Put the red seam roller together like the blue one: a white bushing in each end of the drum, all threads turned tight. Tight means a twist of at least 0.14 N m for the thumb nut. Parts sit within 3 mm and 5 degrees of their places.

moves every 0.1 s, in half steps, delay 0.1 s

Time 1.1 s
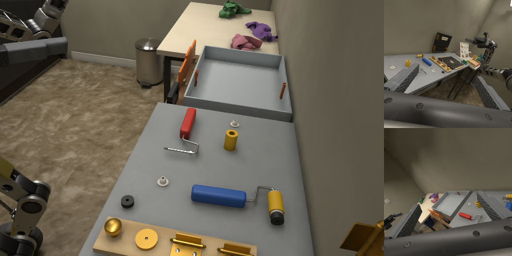C537 R453535364576507564559534426110e394594298 L431549485543507410411485456110e367604521

hold
B504500495
B516500482
B531499466
R505504499 L508502498 B544498451
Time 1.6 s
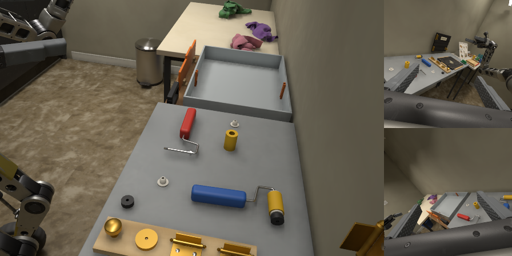C537 R454534361579507561556534424110e394594297 L438549482540507409410485459110e372604521

R504502498 B553497441
B558497435
B557497435
B552497441
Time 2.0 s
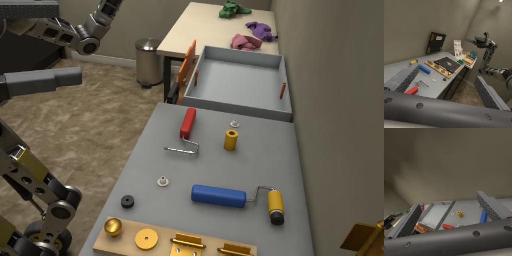C537 R466534344587507549544534417110e396594291 L468549467525507404405485474110e412604515

B543498451
B531499465
B516499482
R496498502
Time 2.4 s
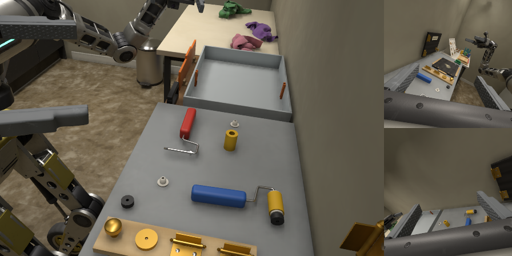C537 R475535326594507534530534411110e397594285 L497550447510507401402485489110e447604504

R496498502 L495498504
L498500503
hold
hold
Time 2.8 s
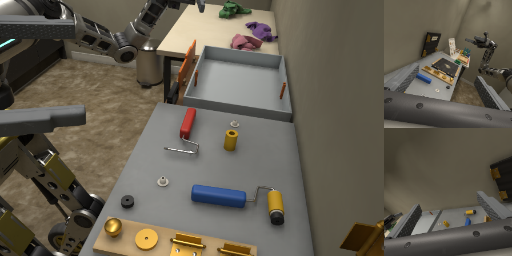C537 R475534326594507534530534411110e397594284 L496550447510507401402485489110e448604503

R500500500
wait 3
L501502498
L507510492505496503500
L514522487510490506494
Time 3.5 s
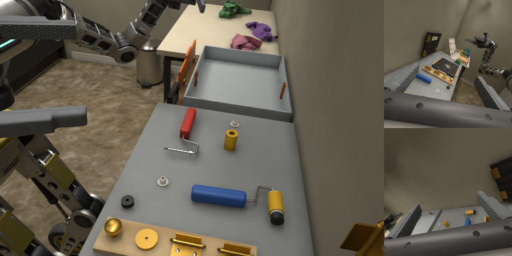C537 R475535326594507534530534411110e397594284 L496550447510507401402485489110e448604503

L520532482517486507500
L524540475518484508489
L529546470522482510500
L531552470525478512495
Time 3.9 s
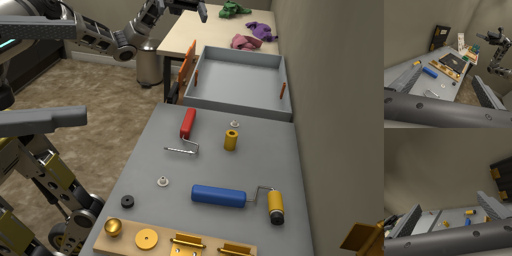C537 R475534326594507534530534411110e397594284 L500555443517517403404482480099e447603505

L532552468527478513500
L531552470525478512495
L531552470525478512500
L531554470525478512495e522486490
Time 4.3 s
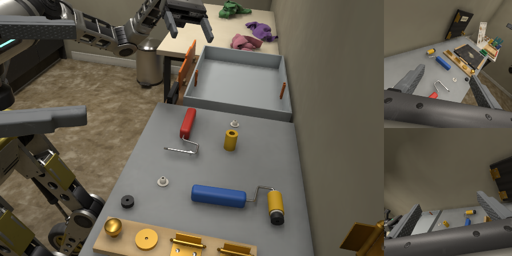C537 R475535326594507534530534411110e397594284 L506566436529536411410479462089e448599507

L531552470525476512500e526488483
L530552471524476514495
L529552470524478514500
L529552470527478513495
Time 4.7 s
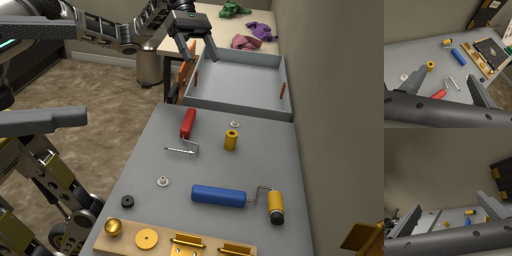C537 R475534326594507534530534411110e397593284 L514579429539557428421480441079e453596504

L529552473527478513500
L529550473525478512495
L528550472525478512500
L528550472525478512495
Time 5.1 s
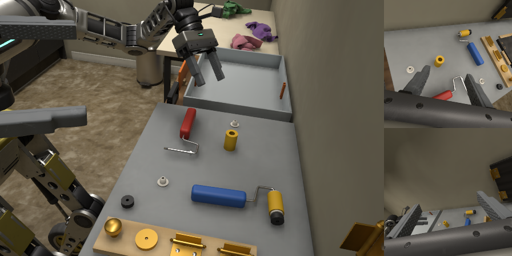C537 R475535326594507534530534411110e397594284 L519589423543572445432485428069e461594496

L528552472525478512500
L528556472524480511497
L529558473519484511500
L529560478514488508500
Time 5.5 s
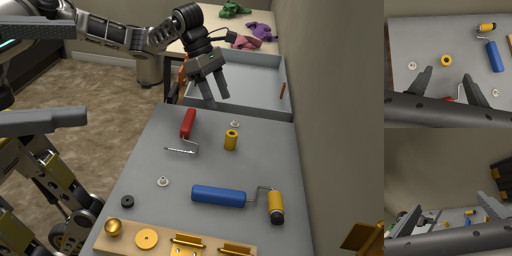C537 R475535326594507534530534411110e397594284 L526602416543585470448496415061e468592484

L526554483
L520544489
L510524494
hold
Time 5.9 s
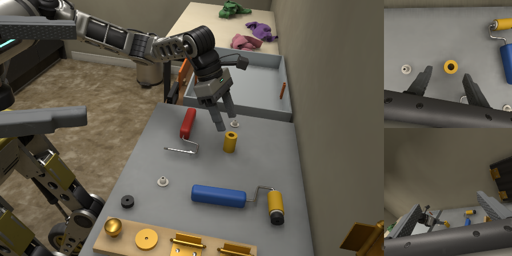C537 R475535326594507534530534411110e397594284 L531613413541589478452500412061e470593478

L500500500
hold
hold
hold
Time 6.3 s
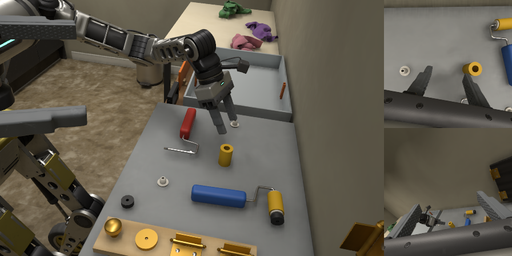C537 R475535326594507534530534411110e397594284 L532614412541588477452500412061e470594477

L494500483500500500497
L489500463500500500496
L483500449
L483502446e506506457
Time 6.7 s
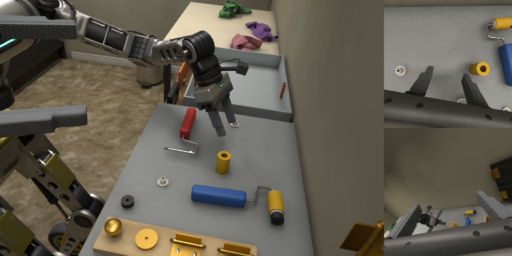C537 R475535326594507534530534411110e397594284 L531615408541588477452500412057e470594475

L489508452
L496516463500500500497
L505524475
L511528485
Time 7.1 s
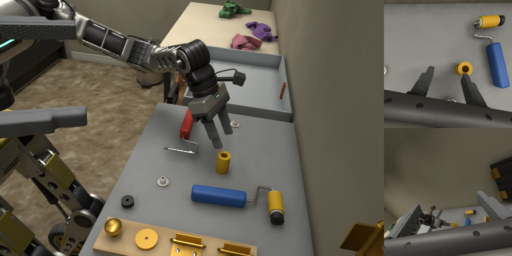C537 R475535326594507534530534411110e397594284 L529616398541588478452500412054e471595467

L514532492
L513538494
L507540500503500502460
L501540505507500504460
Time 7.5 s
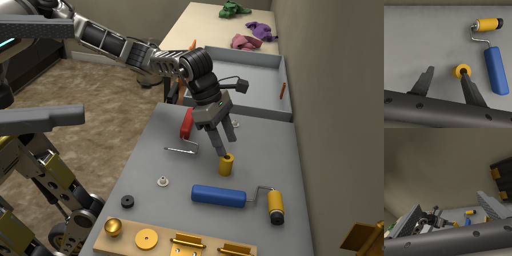C537 R474534326594507534530534411110e397594284 L531619395543587475452498412054e471596465

L500540507509500505476
hold
hold
hold
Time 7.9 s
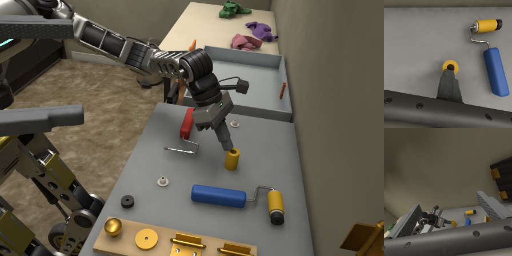C537 R474534326594507534530534411110e397594284 L532619395543587476452499412000e471596465

hold
hold
L492524509
L485508514
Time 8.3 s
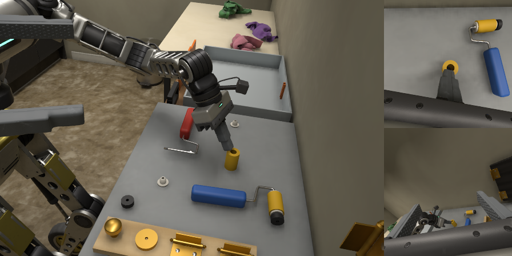C537 R474534326594507534530534411110e397594284 L532619395544587476452500412000e471596465

L481486517
L479464516
L480454511
L482462511500500500540
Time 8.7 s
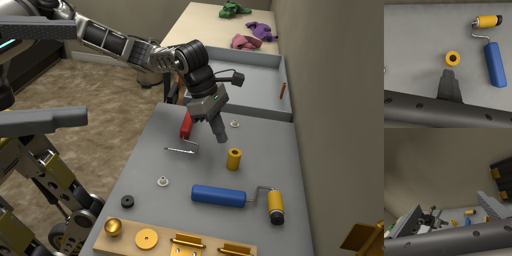C537 R475535326594507534530534411110e397594284 L528615398541588478452500412000e471595467

L490480506499500502540
L496494502499500502540
L500500500500500500530
hold
